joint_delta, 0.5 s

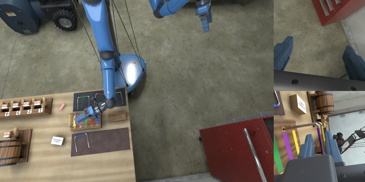R joints 57 6 76 -86 -67 9, 165 -719 101, -56 -82 -12, -10 -7 99, 24. L joints -12 29 121 0 -110 -161, 607 99 351, 62 -14 -77, 4 -98 21, 94. Torso joints 707. Base. Camera 545 -663 964, -16 31 -94, 88 48 0

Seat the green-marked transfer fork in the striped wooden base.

R475492623657316587500 L500500501500500500500 B500500500
